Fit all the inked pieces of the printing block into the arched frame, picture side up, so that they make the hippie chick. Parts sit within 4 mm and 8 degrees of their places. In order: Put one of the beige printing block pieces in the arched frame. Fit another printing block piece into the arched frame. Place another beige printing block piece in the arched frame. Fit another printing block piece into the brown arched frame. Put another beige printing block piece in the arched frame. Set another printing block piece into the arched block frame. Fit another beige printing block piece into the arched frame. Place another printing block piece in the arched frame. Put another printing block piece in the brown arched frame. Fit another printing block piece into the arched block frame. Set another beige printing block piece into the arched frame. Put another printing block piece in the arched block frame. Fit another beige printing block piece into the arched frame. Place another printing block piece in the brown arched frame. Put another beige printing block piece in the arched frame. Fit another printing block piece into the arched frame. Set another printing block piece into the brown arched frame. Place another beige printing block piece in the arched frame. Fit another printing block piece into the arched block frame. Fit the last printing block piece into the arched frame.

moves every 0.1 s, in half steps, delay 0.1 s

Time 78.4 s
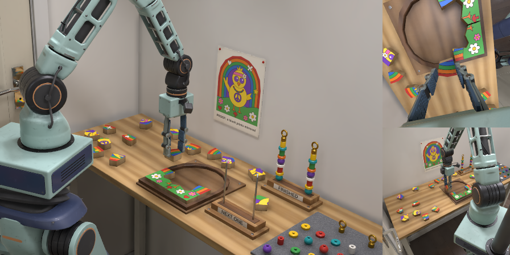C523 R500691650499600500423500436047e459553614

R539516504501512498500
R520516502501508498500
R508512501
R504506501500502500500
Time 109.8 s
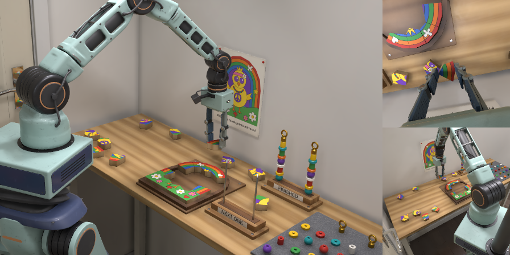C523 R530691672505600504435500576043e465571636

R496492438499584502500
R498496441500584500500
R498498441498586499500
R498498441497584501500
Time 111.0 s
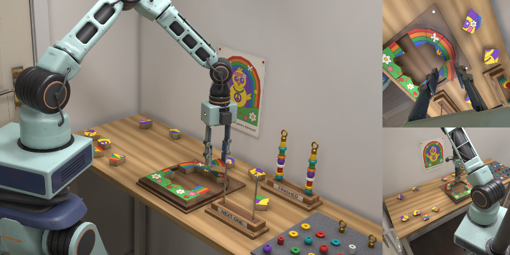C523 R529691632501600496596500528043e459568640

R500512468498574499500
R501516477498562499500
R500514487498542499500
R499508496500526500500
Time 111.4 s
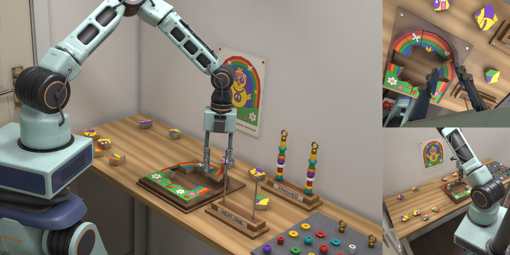C523 R529694626499600495599500485043e460571643

R501504498500514500500
hold
hold
hold
R499502502501500498500
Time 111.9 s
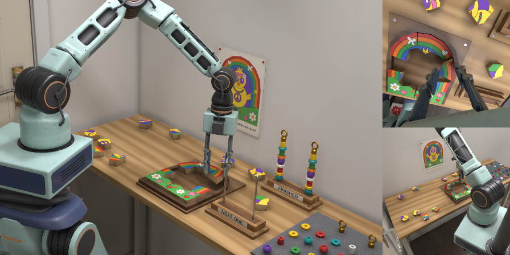C523 R529695626498600495597500477043e461573644

R501506503
R501512503
R500520500
R500524500
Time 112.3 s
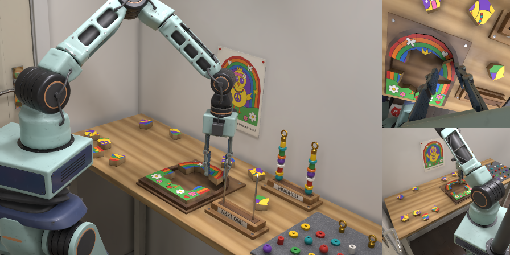C523 R529697627499600495597500476043e461574644

R500524500
R504520501
R506512500
R504506499
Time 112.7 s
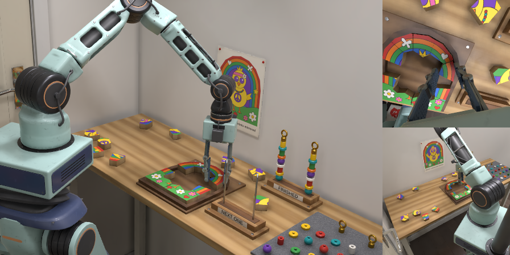C523 R530702627499600495597500476043e463577644

R502504501
hold
hold
R500500500501500498510
R500500500501500498507
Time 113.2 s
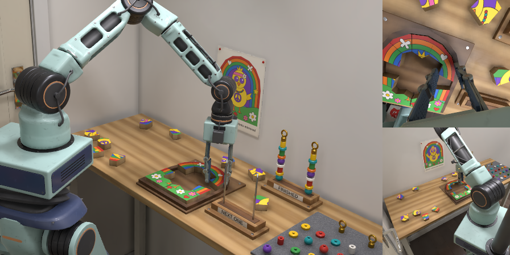C523 R530702627499600495597500477043e464577644

hold
hold
R500496500
R500480500
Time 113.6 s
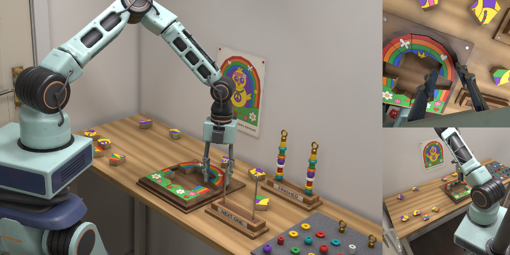C523 R530702627500600495597499477051e463577644

R495464503500498500504
R475456513500488500500
R449458524500474500500
R420470535500462500500
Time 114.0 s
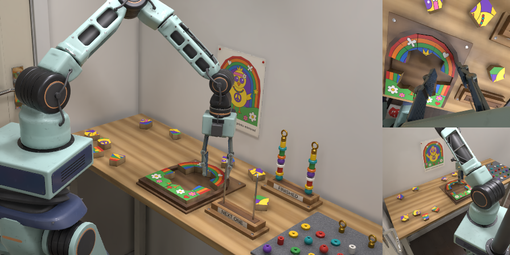C523 R527696628500600496598499480055e459572644

R400484546501452503500
R389496551501446503500
R389500551501446503500
R391500552501448503500
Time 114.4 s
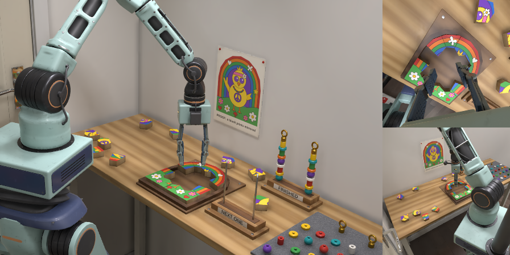C523 R507692637502600497599499515055e444559642

R391500552503448503500
R392500550503448503500
R392500550501448503500
R392500550501450504500
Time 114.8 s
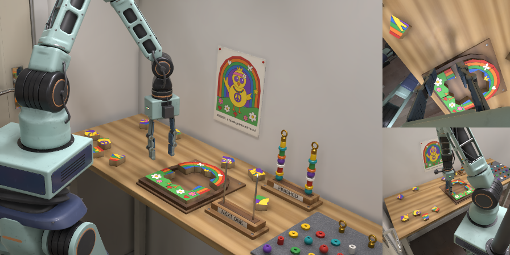C523 R480692649502600499583499556055e428549637

R392502550501448504500
R404502545501448503500
R418504539501450503500
R435508532501454503500
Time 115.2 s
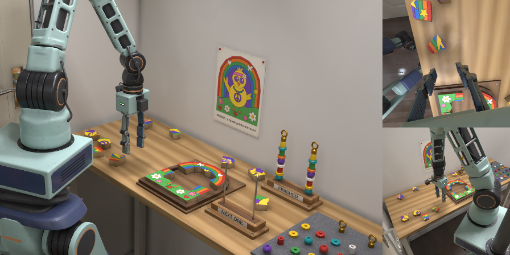C523 R458692659501600500555499584055e419546635

R451512522501462503500
R470512514501472503500
R486510506499482502500
R495506503
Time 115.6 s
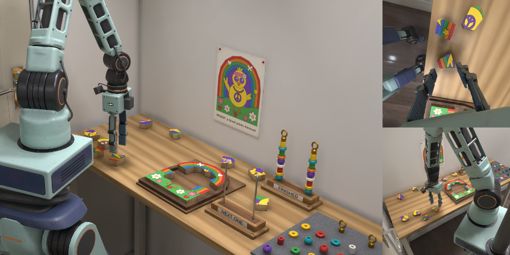C523 R448694663500600500531500595055e417547636

hold
hold
hold
R500516500502500501500
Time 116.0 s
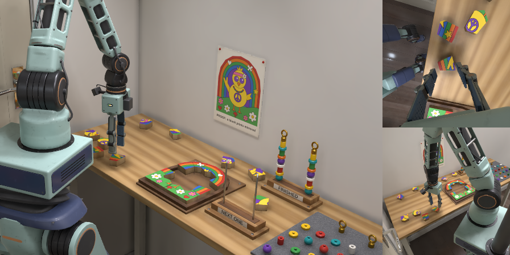C523 R448695664500600500530500596055e418547636

R500532500
R502538501
R499534502
R500526500
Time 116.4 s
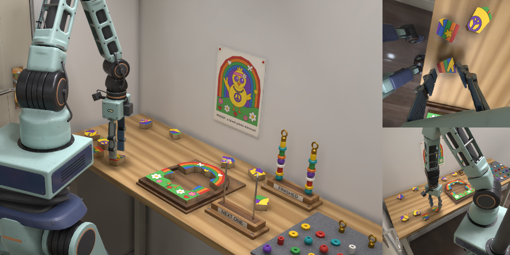C523 R448700664500600501530500596055e421550640

R500516500
R500508500
hold
hold
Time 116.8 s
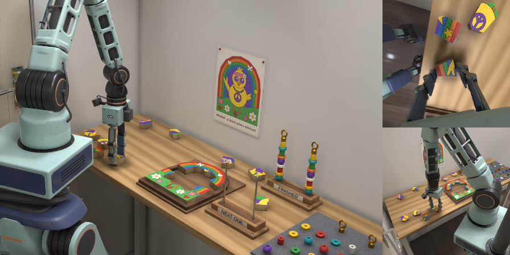C523 R448705664500600501530499596055e424553643

R500500500500500500488
hold
hold
hold
R500496500
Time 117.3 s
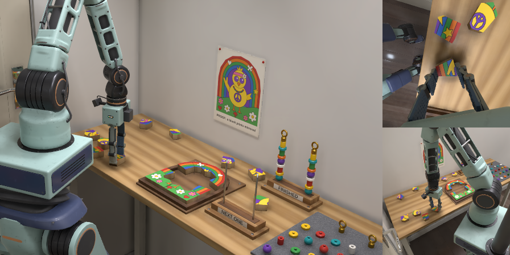C523 R448705664500600501530499595047e424553643

R498480499
R501462498500498500495
R516450490500492500500
R531446481500484500500
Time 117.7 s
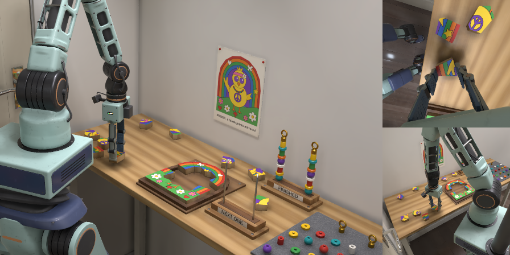C523 R448700664500600501529499596047e421550640

R557456466500476500500
R578470451500470500500
R588486446500468500500
R591496445498466499500
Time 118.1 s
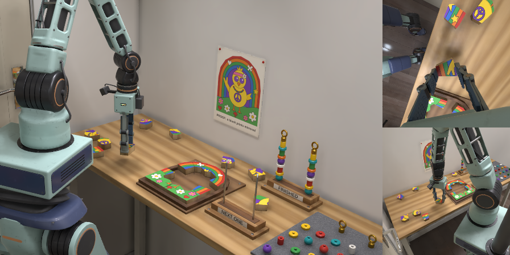C523 R462690655499600502509498600047e428544628

R589500444498466499500
R593500445499468497500
R591500445499468497500
R591502445501466498500
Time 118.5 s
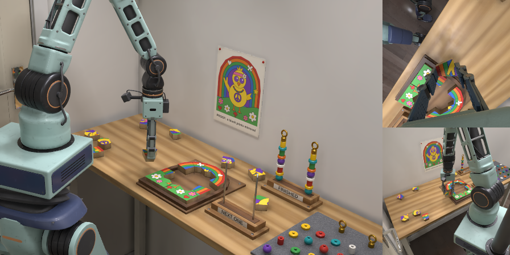C523 R480690645499600501487499599047e437546625

R591500445501466498500
R589500444498466499500e550518482
R588500446498466499500e552522483
R591504445501466498500e554524475
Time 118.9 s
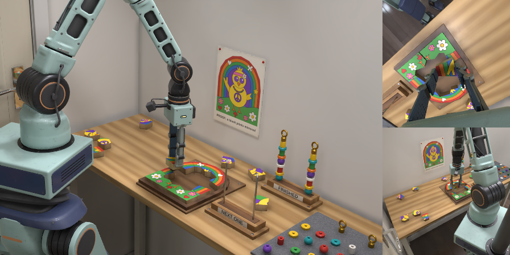C523 R500690632499600501462499593047e450549620

R583506451501468498500e553524473
R568510458501468498500e546524475
R552514468501470498500
R538516479501476498500
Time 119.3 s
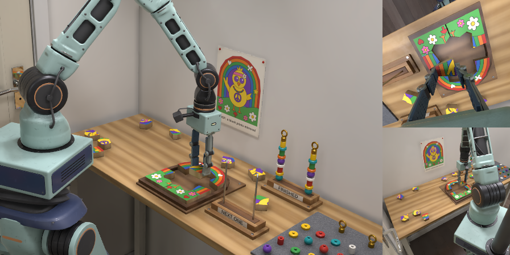C523 R518691622499600501440499580047e461555615

R523516486499482497500
R510514495498490499500
R503508499500496500500
hold
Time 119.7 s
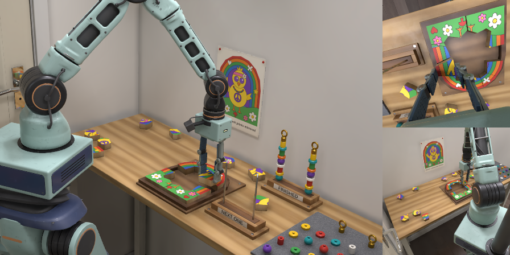C523 R523695618500600500430500571047e466558613

hold
hold
R499502502
R499504504
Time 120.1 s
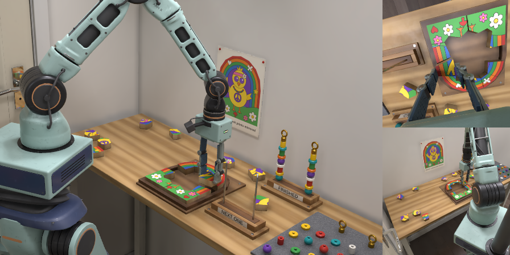C523 R523695618500600501429500571047e467558612

R499512502
R500518500
R500524500501502498500
R500524500
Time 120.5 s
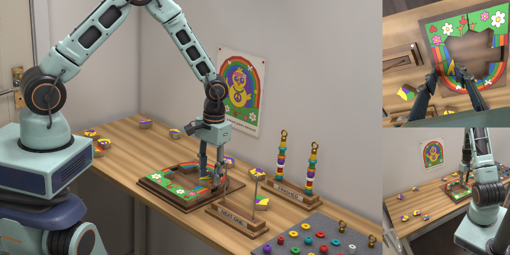C523 R523698619500600501429500571047e468560613

R500518500500498500500
R501514498
hold
R500504500
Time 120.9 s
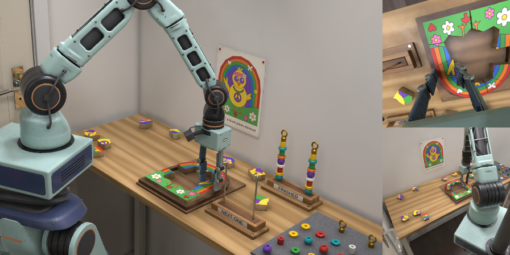C523 R523702618500600501429500571047e470562613

hold
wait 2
R500500500500500500510
R500500500500500500507
hold
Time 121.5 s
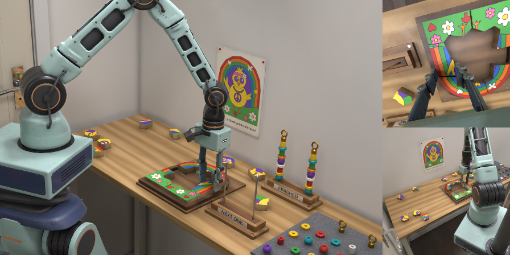C523 R523702619500600501429500571047e471562613

hold
R500488500
R500470500
R487458507498506499500
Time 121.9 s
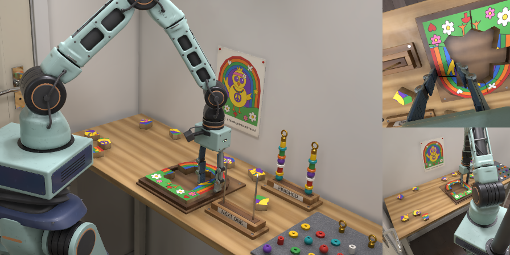C523 R524702619500600501429500571054e470562613

R466456521498516499500
R442462538500528500500
R419476550500538500500
R406490558500544500500
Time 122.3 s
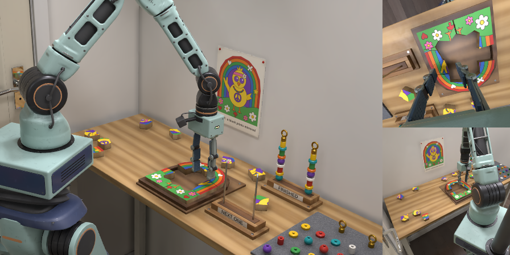C523 R514692624501600500441500581054e457553617

R401498561499546502500
R401500561499546502500
R403500562500546500500
R400500563500546500500
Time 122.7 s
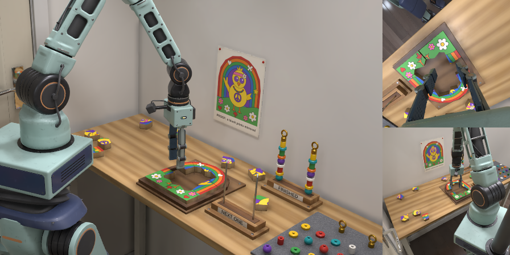C523 R495691636501600500468500595054e446549623

R399500562499546502500
R400500563501546503500
R401502561502546501500
R403500562502546501500
